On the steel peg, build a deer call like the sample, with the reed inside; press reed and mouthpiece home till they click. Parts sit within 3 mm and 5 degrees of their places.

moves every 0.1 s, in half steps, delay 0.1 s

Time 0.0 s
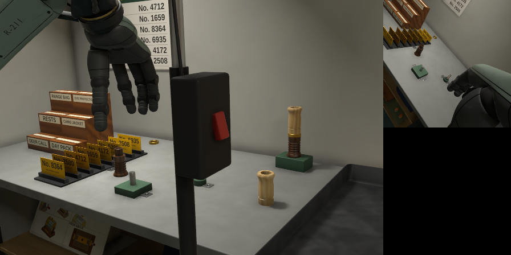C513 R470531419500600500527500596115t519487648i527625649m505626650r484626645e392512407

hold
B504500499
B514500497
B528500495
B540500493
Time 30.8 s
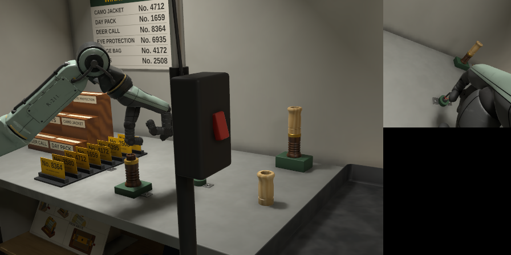C513 R477566497503600506590495543027t522524629i522589631m508552588r487548578e378556465

R573532518510468498500
R570534518508472497500
R566536516508476497500
R560534514507478498500
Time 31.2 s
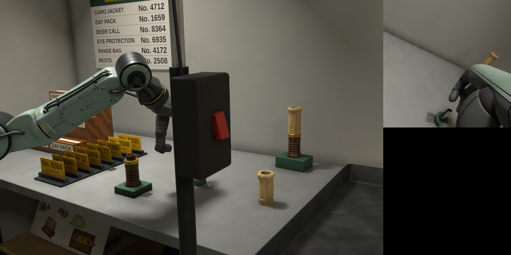C513 R493573501501599513577491564027t522524629i522589631m508552590r487549579e392548464

R550530510506484500500
R537524507504490498500
R519516503
hold
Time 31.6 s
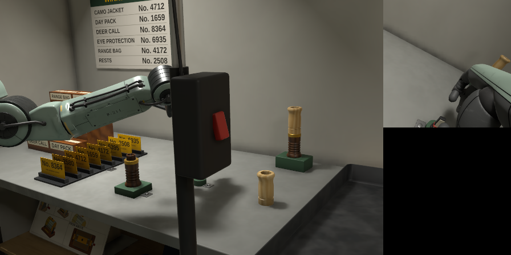C513 R505579503498599517568489573027t522524629i522589631m508552590r487549579e404540464

hold
hold
R500518500t500503500i500497500
R500534500500498500500t501505500i501494500
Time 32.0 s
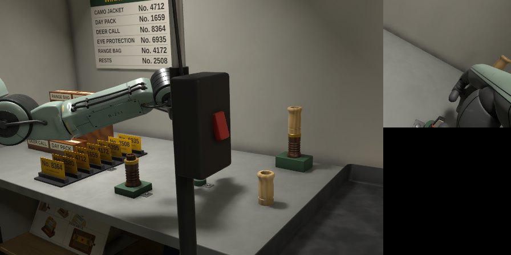C513 R505580503499598517568488573027t522524629i522589631m508552590r487549579e404540463

R500546500
R500548500t500503500i500494500
R499542499t500502500i500494500
R499528499t500502500i501494500
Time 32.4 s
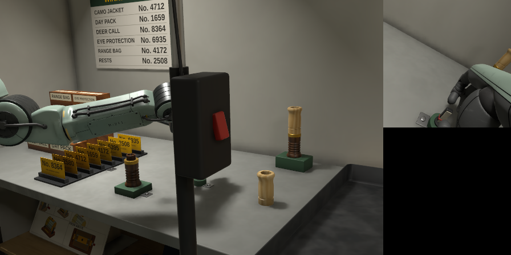C513 R505589503499598517567488573019t522529629i523582631m508552590r487549579e404541463

R500514500t500503500i501494500
Rt500503500i501494500
Rt500504500i501494500
Rt500504500i501494500
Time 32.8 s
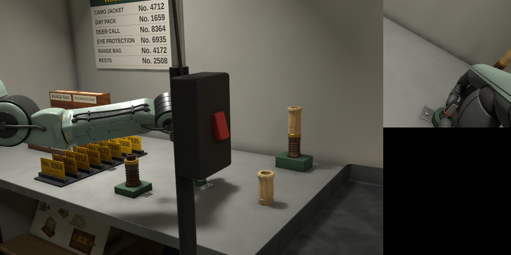C513 R505593503499598517567488573011t522533629i524574631m508552590r487549579e403541463

Rt500504500i501494500
Rt500504500i500494500
Rt500504499i500494499
Rt500504499
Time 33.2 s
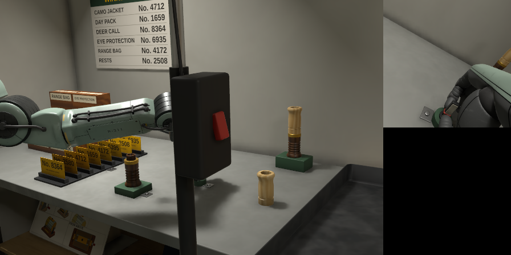C513 R505593503499598517567488573003t523538629i525567631m508552590r487549579e403541463

Rt500505500i500499500
Rt500504498i501496498
Rt502512494i503487492m500500497r500500497
Rt503520488i505479485m500500496r500500496
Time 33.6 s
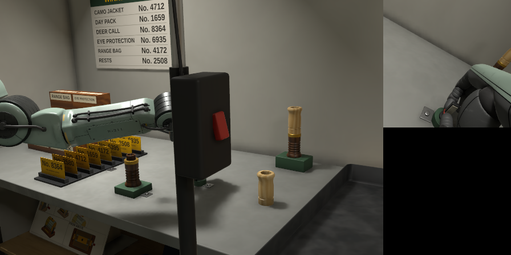C513 R505593503499598517567488573000t522541629i525565631m508552590r487549579e403541463

Rt503522487i505478484m500500496
Rt503523487i505477483m500500496r500500497
Rm500500496r500500497
Rm500500496r500500497
